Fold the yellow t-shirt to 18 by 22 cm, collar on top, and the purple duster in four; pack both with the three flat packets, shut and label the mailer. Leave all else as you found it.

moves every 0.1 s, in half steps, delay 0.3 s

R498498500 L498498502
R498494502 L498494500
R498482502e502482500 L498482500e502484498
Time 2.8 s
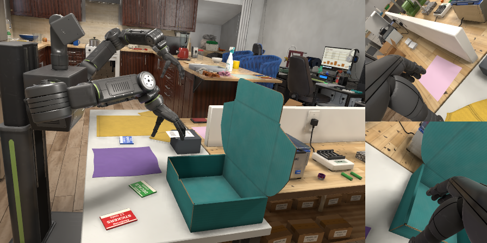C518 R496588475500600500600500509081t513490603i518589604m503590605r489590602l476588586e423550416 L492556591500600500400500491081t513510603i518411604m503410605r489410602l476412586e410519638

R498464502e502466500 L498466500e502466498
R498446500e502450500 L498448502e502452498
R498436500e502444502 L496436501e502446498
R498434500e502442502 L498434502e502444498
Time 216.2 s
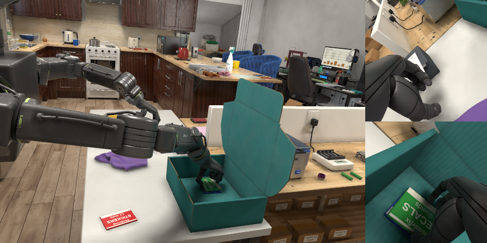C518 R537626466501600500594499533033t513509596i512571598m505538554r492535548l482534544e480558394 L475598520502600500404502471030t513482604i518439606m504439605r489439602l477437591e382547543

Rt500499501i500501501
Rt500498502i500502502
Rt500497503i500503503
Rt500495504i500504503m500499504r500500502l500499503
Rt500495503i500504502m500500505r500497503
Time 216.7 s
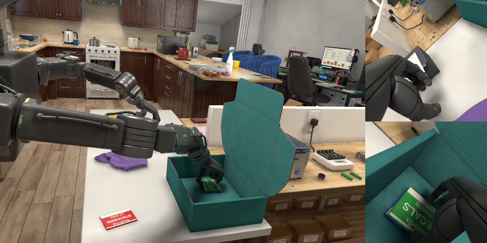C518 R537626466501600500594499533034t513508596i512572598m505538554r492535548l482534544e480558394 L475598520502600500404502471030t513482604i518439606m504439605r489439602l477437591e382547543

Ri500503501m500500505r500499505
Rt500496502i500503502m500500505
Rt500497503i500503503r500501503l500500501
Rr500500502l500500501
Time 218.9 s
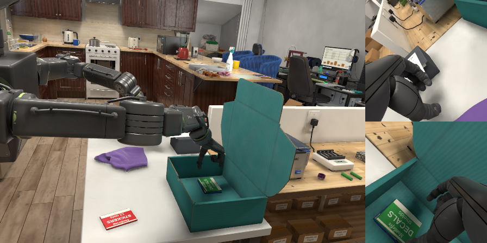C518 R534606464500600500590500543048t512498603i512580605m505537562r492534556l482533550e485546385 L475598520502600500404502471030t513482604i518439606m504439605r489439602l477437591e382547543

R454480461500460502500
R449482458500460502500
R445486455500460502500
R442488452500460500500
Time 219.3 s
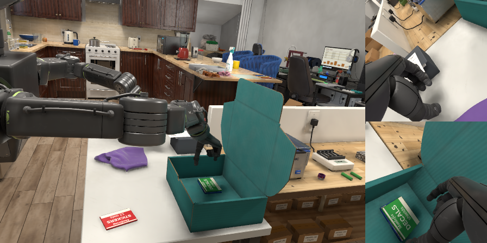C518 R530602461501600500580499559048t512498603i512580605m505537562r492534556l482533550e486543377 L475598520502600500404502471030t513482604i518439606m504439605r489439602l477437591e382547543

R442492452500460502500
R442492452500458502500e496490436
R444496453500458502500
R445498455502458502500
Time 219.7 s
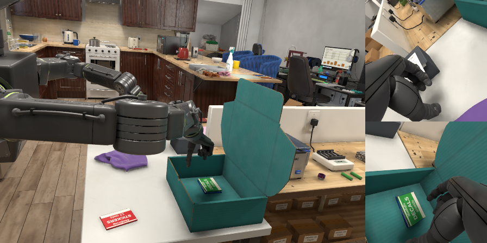C518 R521599454501600500565500576048t512498603i512580605m505537562r492534556l482533550e487542365 L475598520502600500404502471030t513482604i518439606m504439605r489439602l477437591e382547543

R447500456500460502500
R449502458500460502500
R449504458500460500500
R449506456500458500500
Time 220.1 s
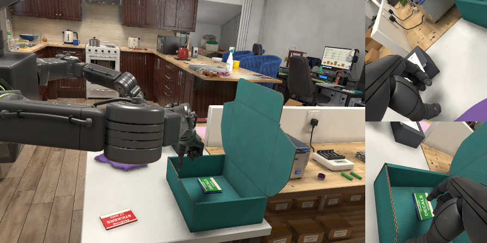C518 R512599447501600500546500589048t512498603i512580605m505537562r492534556l482533550e486540355 L475598520502600500404502471030t513482604i518439606m504439605r489439602l477437591e382547543

R449508456500458502500
R451508456500460502500
R451510456500460502500e487508459
R449512456500460502500
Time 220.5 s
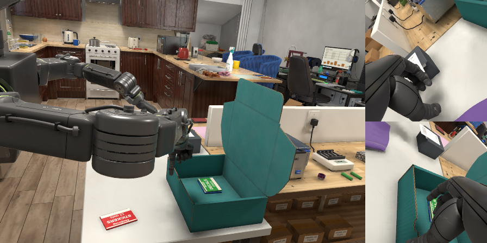C518 R503600439501600500521500598048t512498603i512580605m505537562r492534556l482533550e484542344 L475598520502600500404502471030t513482604i518439606m504439605r489439602l477437591e382547543

R445514455500458500500
R445514455500460500500 L498500498
R443516455500460500500
R441518454500460502500
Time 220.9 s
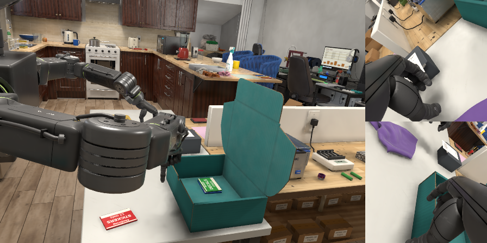C518 R496601433500600500501500600048t512498603i512580605m505537562r492534556l482533550e482543339 L475598520502600500404502471030t513482604i518439606m504439605r489439602l477437591e382547543

R439526454500458502500
R437536454500458502500
R436546453500460500500e484524475
R434554453500460502500e486526479
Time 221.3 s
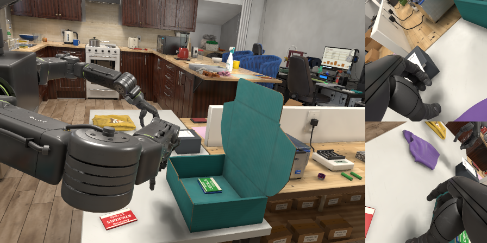C518 R487604426501600500479500598048t512498603i512580605m505537562r492534556l482533550e480546333 L475598520502600500404502471030t513482604i518439606m504439605r489439602l477437591e382547543

R435556455500464502500e486524479
R440554460500466502500e488524486
R451546468500474500500
R464534475500480500500
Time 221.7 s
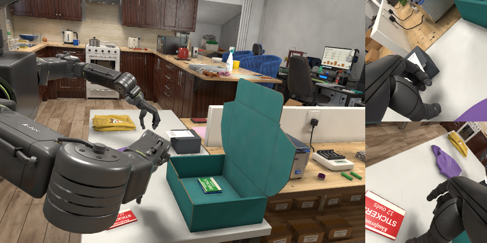C518 R476613417500600500454500589048t512498603i512580605m505537562r492534556l482533550e476551327 L475598520502600500404502471030t513482604i518439606m504439605r489439602l477437591e382547543

R476522485500488500500
hold
hold
hold
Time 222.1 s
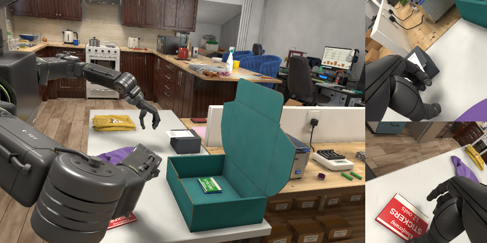C518 R469619413500600500443500582048t512498603i512580605m505537562r492534556l482533550e475554325 L475598520502600500404502471030t513482604i518439606m504439605r489439602l477437591e382547543

hold
R498498498
hold
R498502498
R498508500
R498516500i501500499
R498524502
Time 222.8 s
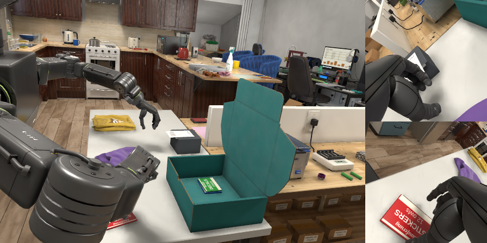C518 R468620413500600500443500582048t512498603i512580605m505537562r492534556l482533550e475554325 L475598520502600500404502471030t513482604i518439606m504439605r489439602l477437591e382547543

R500530502t499501499i500500499
R500534502502502500500
R498532500
R498524500
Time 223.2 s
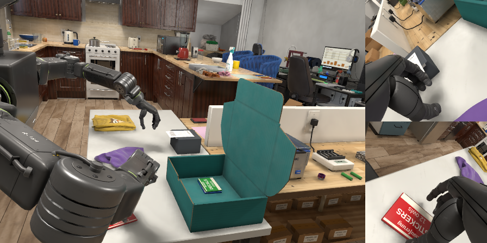C518 R468623413500600500443500582047t512498603i513580604m505537562r492534556l482533550e475555326 L475598520502600500404502471030t513482604i518439606m504439605r489439602l477437591e382547543

R498516500
hold
hold
Rt501500500
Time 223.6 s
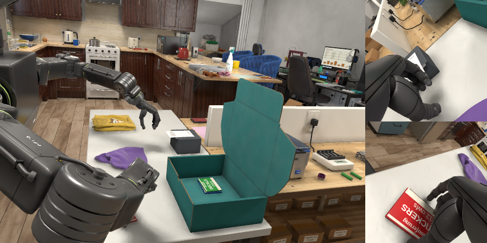C518 R468628413499600501443499582046t511499603i512580604m505537562r492534556l482533550e475558327 L475598520502600500404502471030t513482604i518439606m504439605r489439602l477437591e382547543

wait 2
Rt501503496i500496495
Rt501505499i500497501
Rt501508500i501493500m500500498r500500498l500500498
Rt500507500i500494500m500500497
Rr500500497
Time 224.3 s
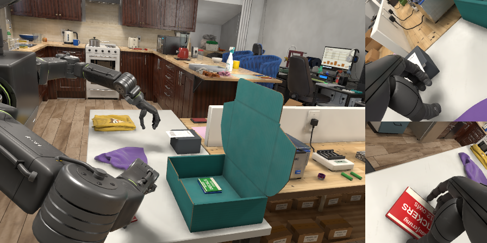C518 R468628413500600501443499582046t512499602i512578603m505537562r492534556l482533550e475558327 L475598520502600500404502471030t513482604i518439606m504439605r489439602l477437591e382547543

Rm500500497l501500498
Rr500500498
Ri501496500m500500497r500500498l500500498
Rr500500498l500500498
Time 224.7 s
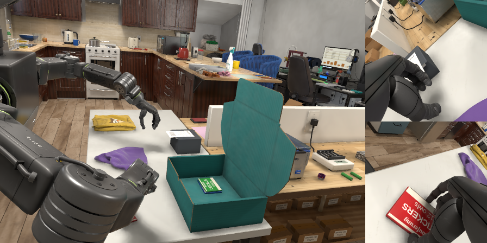C518 R468628413499600501443499582037t513506601i512574602m505537559r492534553l482533548e475558327 L475598520502600500404502471030t513482604i518439606m504439605r489439602l477437591e382547543

Rm500500497r500500498
Rr500500498l500501498
Rr499501498
hold
hold
Rr500501499
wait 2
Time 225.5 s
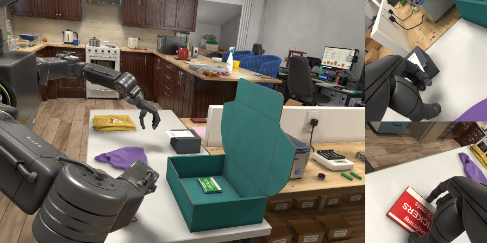C518 R468628413499600501443499582036t513507601i513574602m505537554r491535548l482534544e475558327 L475598520502600500404502471030t513482604i518439606m504439605r489439602l477437591e382547543

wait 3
R498496498
R498494498
R498490498
R498488500
R498484500
R498480500
R498476498t500494499i499506497m500500508r500499507l500498506
